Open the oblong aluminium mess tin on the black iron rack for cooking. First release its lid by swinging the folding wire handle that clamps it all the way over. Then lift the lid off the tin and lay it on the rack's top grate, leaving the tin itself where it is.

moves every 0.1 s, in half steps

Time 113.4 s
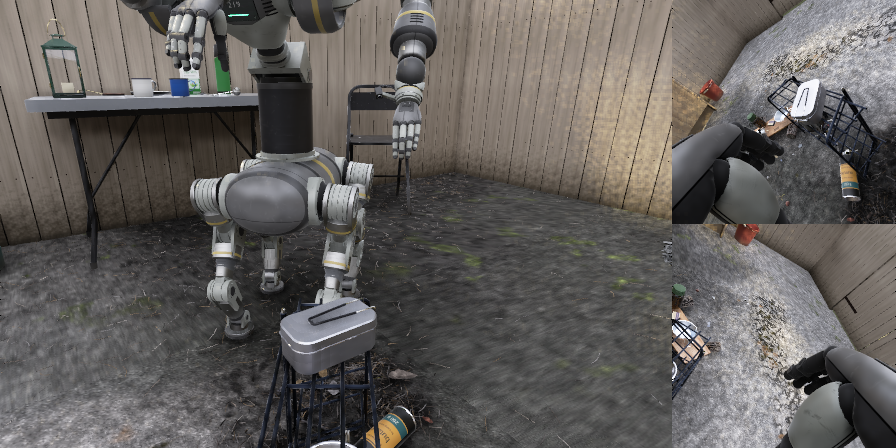C519 R450490416500600500478500402080t513490603i518589604m503590605r489590602l476588586e376443429 L537535485500600500521500598080t513510603i518411604m503410605r489410602l476412586e549426549

hold
R500508500 L499506502
R500524500503500499500e501526492 L501518503503500499500e497510491
R500534500e501542484 L501528503e495516482
R499530497500500500500e503540484 L499530497500500500500e495518484
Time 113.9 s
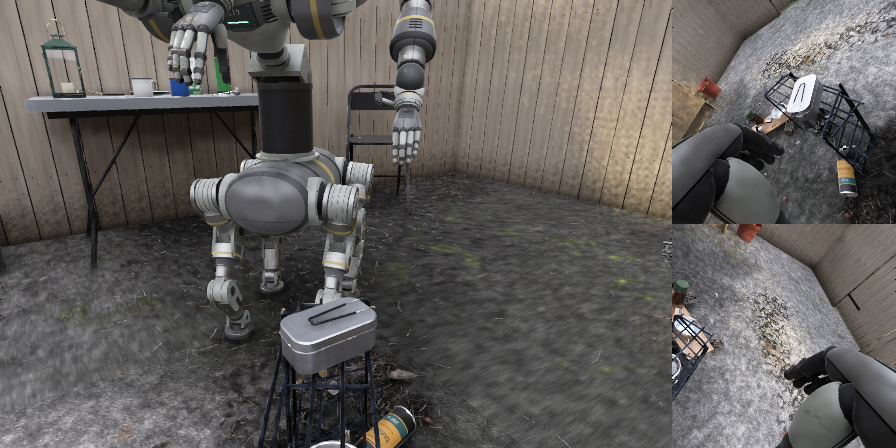C519 R450496415501600502478502402080t513490603i518589604m503590605r489590602l476588586e376448427 L537540486501600501521498598080t513510603i518411604m503410605r489410602l476412586e549428547

R500510500497500501500 L499518497497500501500e496516494
L501506498
R500498500
R500502500500500500500
R500502500
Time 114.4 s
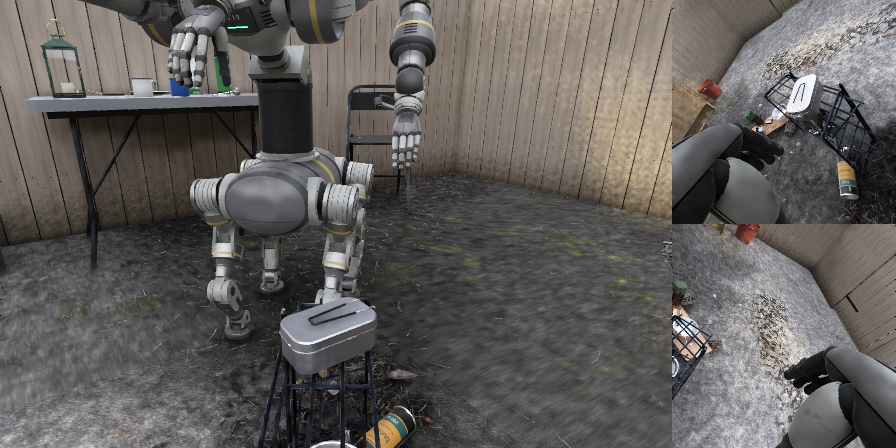C519 R450496416500600500478500402080t513490603i518589604m503590605r489590602l476588586e376450426 L537541485500600500521500598080t513510603i518411604m503410605r489410602l476412586e548430547

hold
Lm500501500
Li498500500m500516499r500509501l500502501
Li496500500m500537488r500536496l502520506
Li496500500m501546468r502553473l505545497
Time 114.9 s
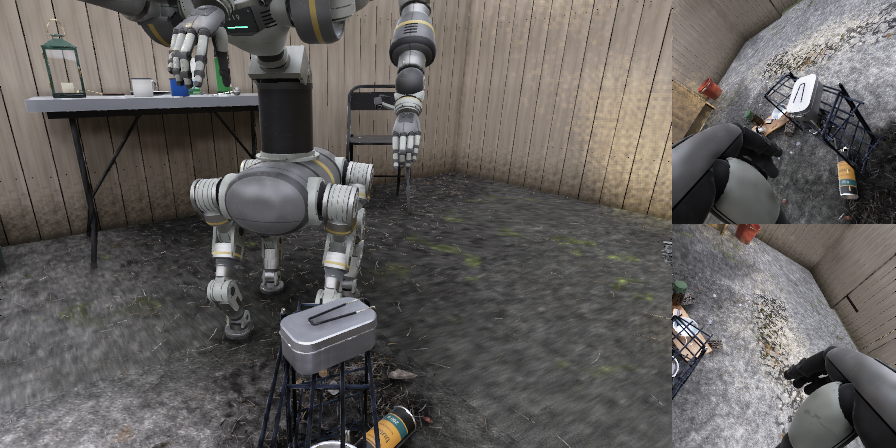C519 R450496415500600500478500402080t513490603i518589604m503590605r489590602l476588586e376450426 L537541485500600500521500598072t513510603i515411604m503440598r489436601l478426591e548430547

Li497500500m502534464r502542457l506551473
Lm501514474r502518463l503530461
Ll502509469
Lm500501495l500500489
Lm500500496r500500496l501500496
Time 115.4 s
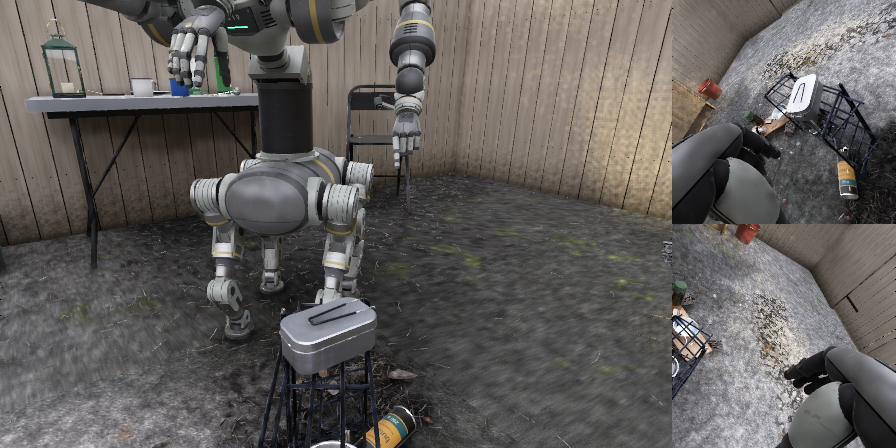C519 R450496415500600500478500402080t513490603i518589604m503590605r489590602l476588586e376450426 L537541485500600500521500598060t513511603i513411604m505463564r491466558l482468552e548430547

Rt506503501i500503499m500501500
Rt531522501i501508497m500508499r500503499 Lr500500498
Rt548548489i503520488m500521494r499510496l498504498 Ll500500499
Rt541569472i504526481m500528489r497523487l495508494
Rt508573461i504523481m500524486r496526483l492513489
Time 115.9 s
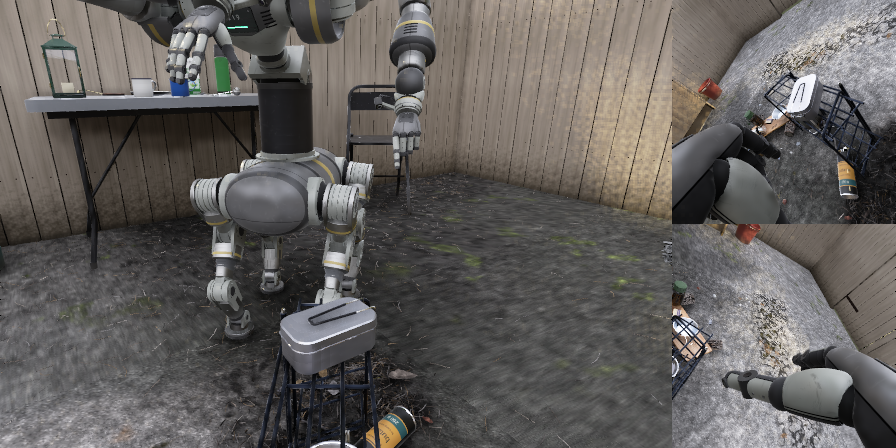C519 R450496415500600500478500402053t567547586i521610592m503615597r487607594l473592583e376450426 L537541485500600500521500598061t513511603i513411604m505463562r491467556l482468550e548430547

Rt487551470i502513487m500517487r497516489l492512488
Ri501504496m501508493r499508493l495506494
Rt490509496i501502498m501501499r500503497l498502498
Rt495498504i501495505m500474516r500492506l499499501
Rt492491511i502486511m500429511r503450517l502477512
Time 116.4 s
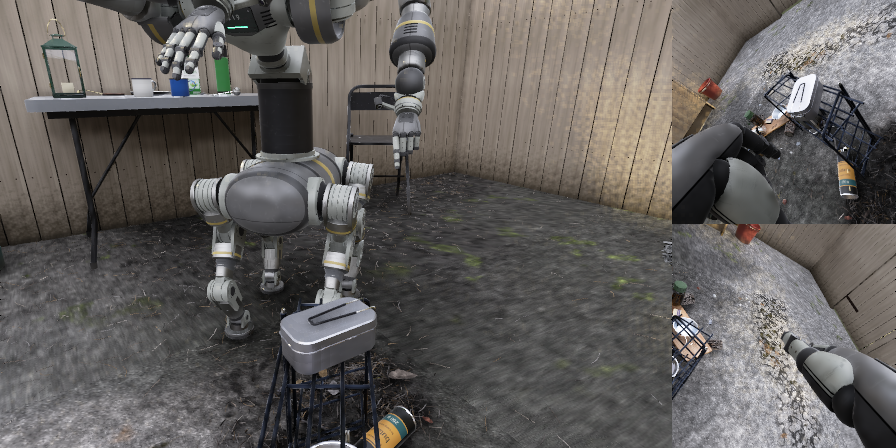C519 R450496415500600500478500402016t548583568i523614588m504609600r486613590l467599577e376450426 L537541485500600500521500598061t513511603i513411604m505463562r491467556l482468550e548430547

Rt486486513i502480514m501414474r505417494l510443506
Rt481487509i502487508m501440452r505428458l514435476
Rt486491504i500490505r502465450l509459459
Rt493494502i499493503l506488469
Rt499497501m500500494
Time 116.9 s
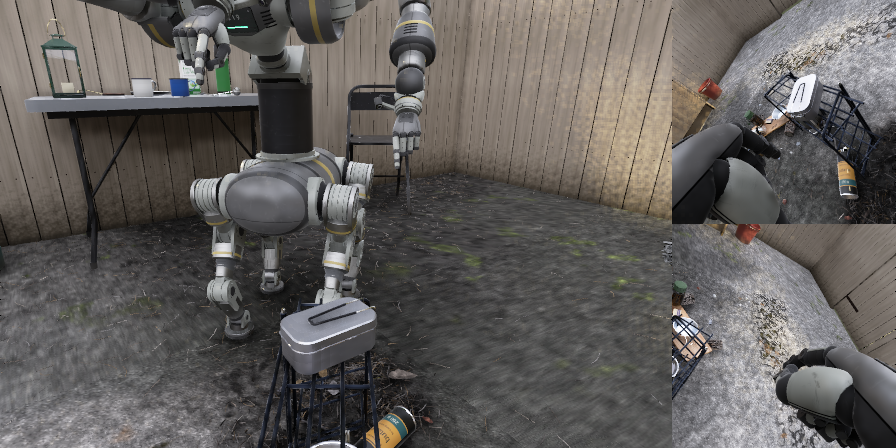C519 R450496416500600500478500402000t528567579i524594601m505533558r491531551l481531550e376450426 L537541485500600500521500598061t513511603i513411604m505463562r492467556l482468550e548430547

Rt500498501i500498501m500501495r500500497l501501496
Rt500499500m500501497l501500498
R501504503503500499500t500499500
R504512508509502497500t499499500l500500499e500502500
R508520513516504495500e498504499
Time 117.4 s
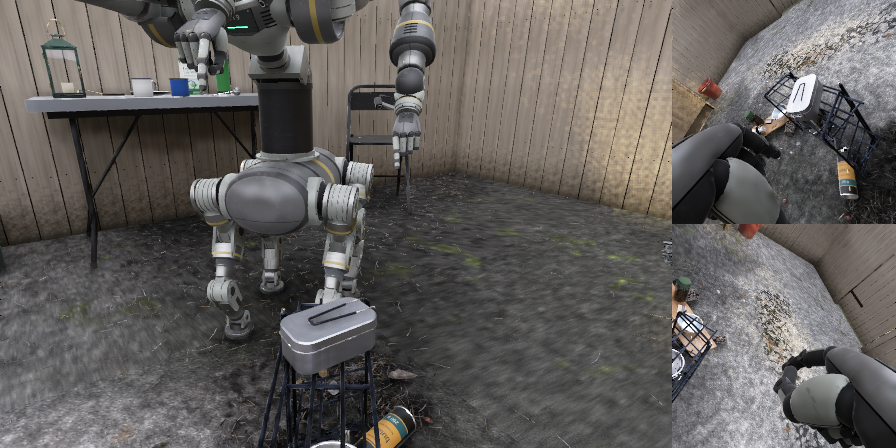C519 R451498417502600505478505403000t528566580i524593602m505534554r491531549l482531547e376451426 L537541485500600500521500598061t513511603i513411604m505463562r492467556l482468550e548430547

R510526520522506490500e500510500
R514532528527508488500e498514499
R517536533532510485500e497518501
R521536538539512483500e499520502
R525538546546518481500e497524501
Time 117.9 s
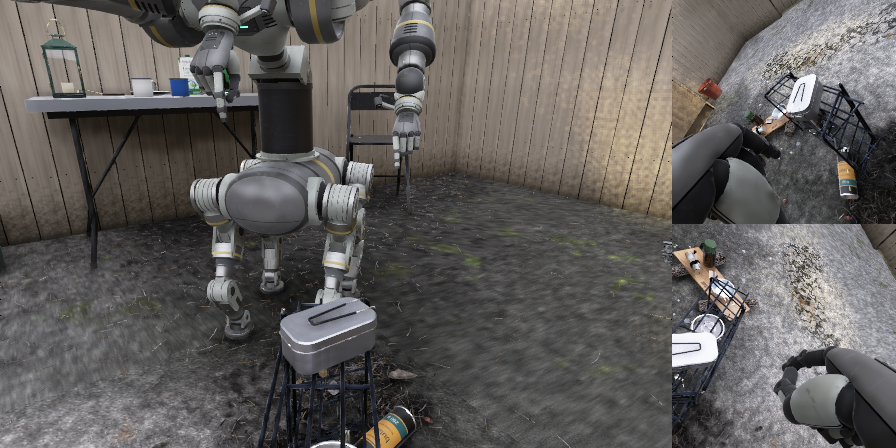C519 R456506427516593533472537412000t527565580i524593602m505534554r491531549l481531546e376455426 L537541485500600500521500598061t513511603i513411604m505463562r492467556l482468550e548430547

R529536552551522479500e499528502
R536530556555526478500e501530503
R542520560560532477500e499530504
R546512559566538477500e498534506
R552502553571544477500e496536505
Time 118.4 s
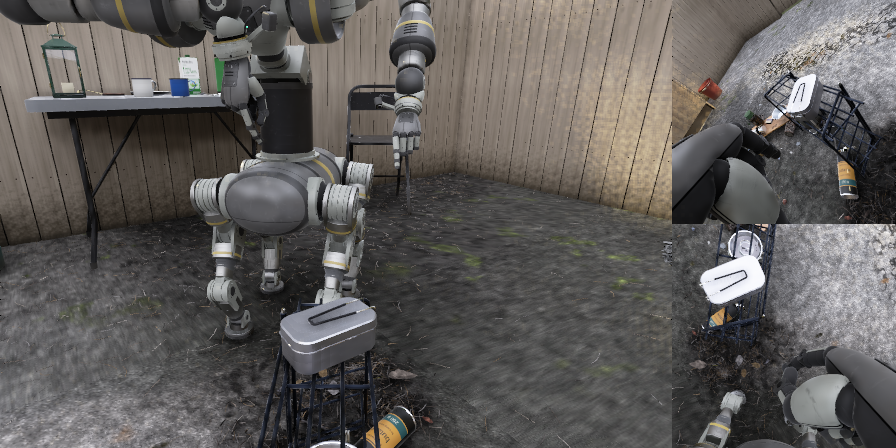C519 R468511443549556567464583457000t527565580i524593602m505534554r491531549l481531546e376463427 L537541485500600500521500598061t513511603i513411604m505463562r492467556l482468550e548430547

R557492544574550478500e498538508
R562484531578556481500e498540508
R563476514581562484500e497540510
R563472493584566487500e498542512
R562474472587568490500e498542514
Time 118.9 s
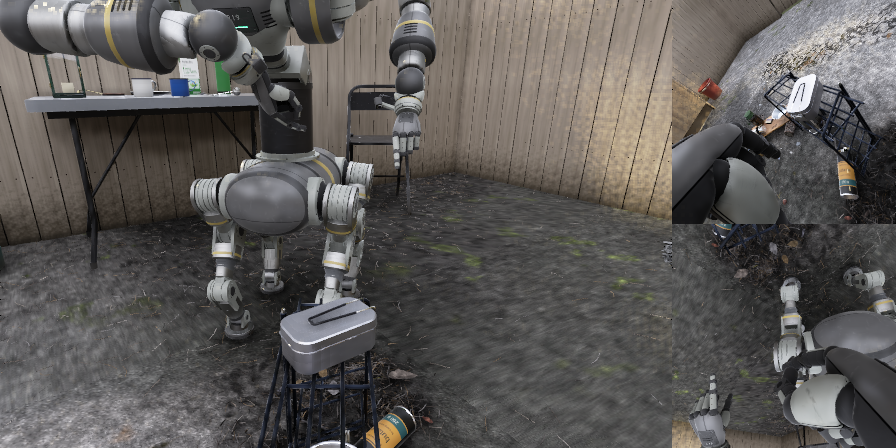C519 R487504446589499546479588543000t527565580i524593602m505534554r491531549l481531546e376473429 L537541485500600500521500598061t513511603i513411604m505463562r492467556l482468550e548430547

R558482451590570496500e499544515
R550492430593572499500e499546515
R546494410595576499500e501548517
R543490388600578497500e506554521
R534490370606580492500e513560525
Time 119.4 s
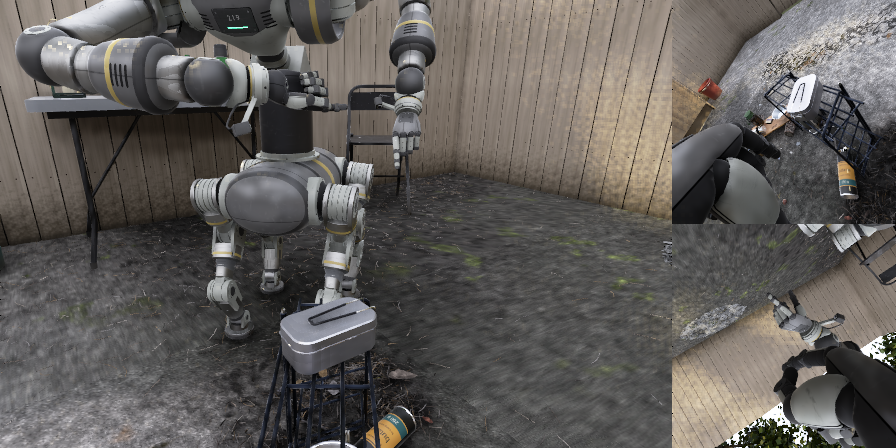C519 R500501419594490468534519592000t527565580i524593602m505534554r491531549l481531546e377486434 L537541485500600500521500598061t513511603i513411604m505463562r492467556l482468550e548430547

R517504363610580492500e516562528
R499528367613576490500e515562532
R482554381614570491500
R471580402616564491500
R465596428614558491500
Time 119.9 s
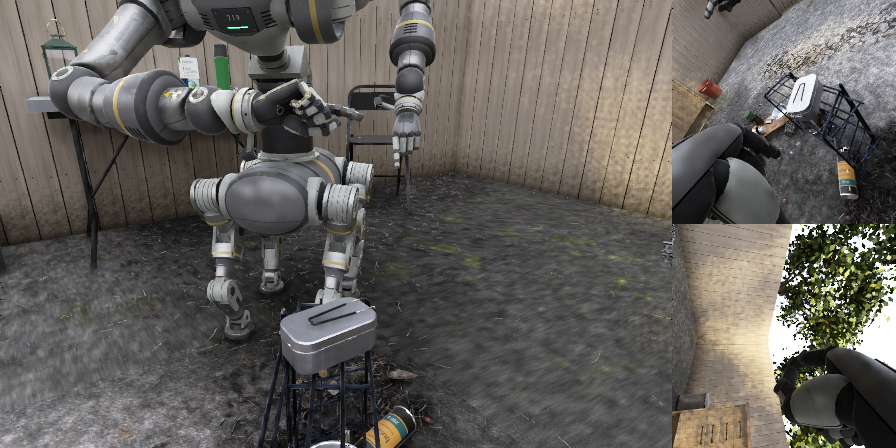C519 R495517387557547433577442526000t527565580i524593602m505534554r491531549l481531546e381501441 L537541485500600500521500598061t513511603i513411604m505463562r492467556l482468550e548430547

R464606457612550492500e517550537
R464610480607544493500
R465612499601540495500
R464610507590538500500e521538534
R462606513578532506500e521534532
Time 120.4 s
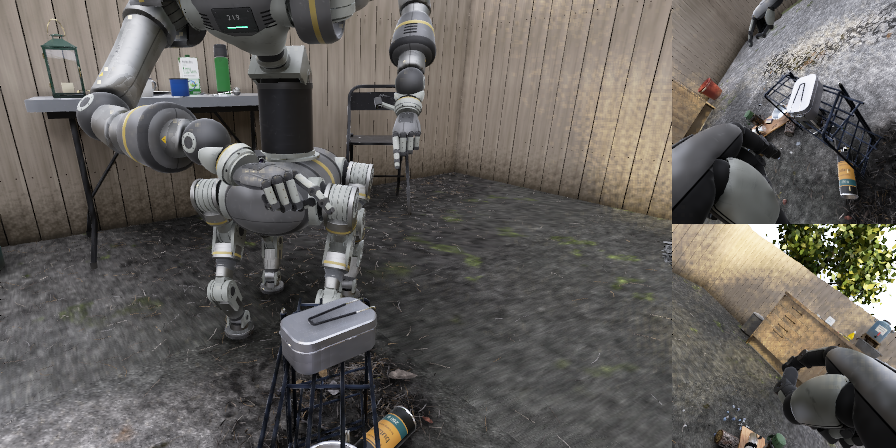C519 R485548386541589481568456441000t527565580i524593602m505534554r491531549l481531546e386512450 L537541485500600500521500598061t513511603i513411604m505463562r492467556l482468550e548430547

R463598517566526511500e521528526
R464586520555520512500e519522521
R469574526547516511500e515518518
R474560527541514509500e514514515
R479550527535512507500e513510513
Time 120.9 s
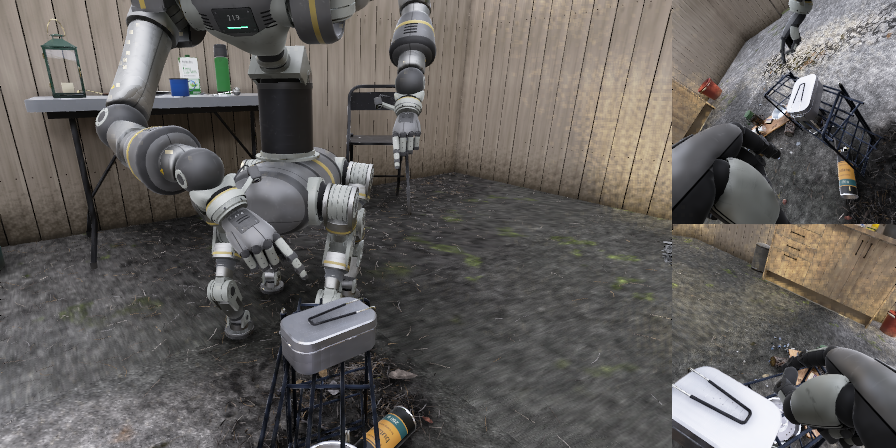C519 R476569394533593519558496419000t527565580i524593602m505534554r491531549l481531546e390518456 L537541485500600500521500598061t513511603i513411604m505463562r492467556l482468550e548430547

R484538522527508507500e510508509
R490526518520504504500
R494514511512502502500
R497504503
hold
